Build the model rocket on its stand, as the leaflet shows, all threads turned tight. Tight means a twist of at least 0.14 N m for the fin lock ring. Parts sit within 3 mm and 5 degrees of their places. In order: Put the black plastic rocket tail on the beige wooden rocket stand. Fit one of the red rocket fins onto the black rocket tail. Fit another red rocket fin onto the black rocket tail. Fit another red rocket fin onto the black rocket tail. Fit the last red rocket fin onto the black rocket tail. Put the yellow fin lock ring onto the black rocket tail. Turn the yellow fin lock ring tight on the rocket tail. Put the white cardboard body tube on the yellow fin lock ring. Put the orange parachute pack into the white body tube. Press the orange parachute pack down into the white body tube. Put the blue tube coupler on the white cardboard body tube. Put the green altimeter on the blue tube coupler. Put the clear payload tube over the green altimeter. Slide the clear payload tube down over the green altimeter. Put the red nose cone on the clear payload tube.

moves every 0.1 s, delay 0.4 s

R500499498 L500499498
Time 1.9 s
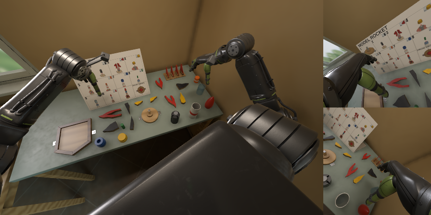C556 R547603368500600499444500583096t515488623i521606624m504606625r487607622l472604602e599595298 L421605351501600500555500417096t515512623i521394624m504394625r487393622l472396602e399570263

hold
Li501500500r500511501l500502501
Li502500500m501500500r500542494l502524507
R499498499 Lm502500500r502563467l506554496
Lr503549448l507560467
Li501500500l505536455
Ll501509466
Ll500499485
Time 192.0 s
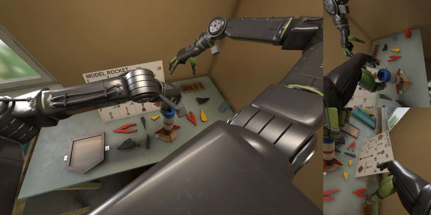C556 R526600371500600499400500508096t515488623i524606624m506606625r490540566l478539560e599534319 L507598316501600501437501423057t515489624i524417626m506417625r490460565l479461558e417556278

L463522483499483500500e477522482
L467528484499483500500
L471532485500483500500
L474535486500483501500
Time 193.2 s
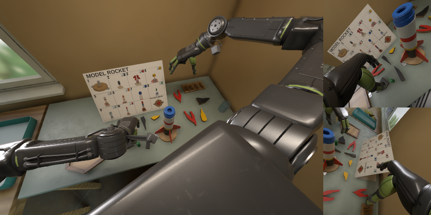C556 R526600371500600499400500508096t515488623i524606624m506606625r490540566l478539560e600535319 L471629299502600499507499400057t515489624i524417626m506417625r490460566l479461560e396573258

L499520499501495500500
L499509498
hold
hold
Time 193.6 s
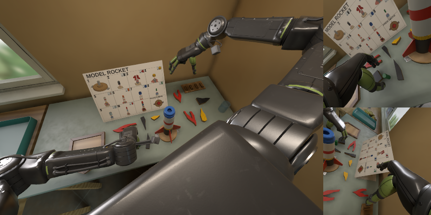C556 R526600371500600499400500508096t515488623i524606624m506606625r490540566l478539560e600535319 L469647298502600499529498404057t515489624i524417626m506417625r490460566l479461560e400587255

hold
hold
L500506499t500495500i500505500m500505500
L500513499
L500515498t500495500i500505500m500505500
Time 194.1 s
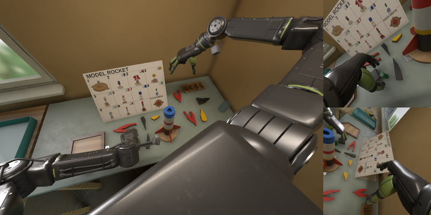C556 R526600371500600499400500508096t515488623i524606624m506606625r490540566l478539560e600535319 L469651298503600499532499405057t515489624i524417626m506417625r490460566l479461560e402590254

L500512498t500496500i500505500m500505500
L500507498t500496500i500505500m500505500
Lt500496500i500506500m500505500
Lt500496500i500506500m500505500
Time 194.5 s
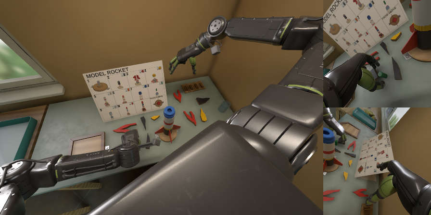C556 R526600371500600499400500508096t515488623i524606624m506606625r490540566l478539560e600535319 L469655298502600499532499405048t515485625i524422626m506421626r490460566l479461560e402592253

Lt499496500i500506500m500505500
Lt499496500i500506500m500505500
Lt500495500i500506500m500505500
Lt500495500i500506500m500505500
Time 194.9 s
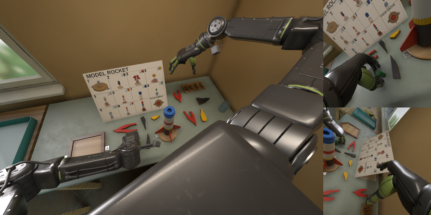C556 R526600371500600499400500508096t515488623i524606624m506606625r490540566l478539560e600535319 L469658298503600499532499405037t516480625i524429626m506428626r490460566l479461560e403593252

Lt500495500i500506500m500505500
Lt500495500i500506500m500505500
Lt500495500i500506500m500506500
Lt500495500i500506500m500506500
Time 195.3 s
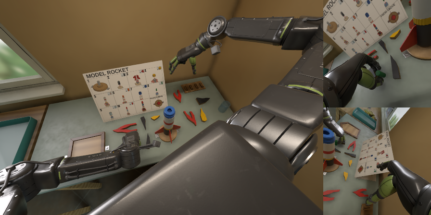C556 R526600371500600499400500508096t515488623i524606624m506606625r490540566l478539560e600535319 L469658298503600499532499405025t515475625i524436626m506434626r490460566l479461560e403593252

Lt500499500i500502500m500506500
Li500501499m500506500
Lt501492498i499506498m500502498
Lt501485496i498508498m500503497r500500497l500500498
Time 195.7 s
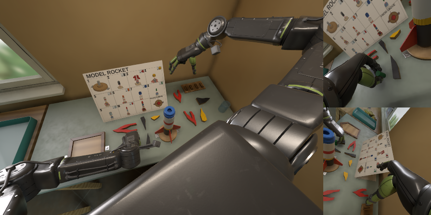C556 R526600371500600499400500508096t515488623i524606624m506606625r490540566l478539560e600535319 L469658298503600499532499405013t515470625i524442626m506441626r490460566l479461560e403593252

Lt501483495i498508498m500504497l501500497
Li498508497r500500497
L500497499t502486496i498509497m500506497r500500497l501499497
L500488499r500500497e499493506
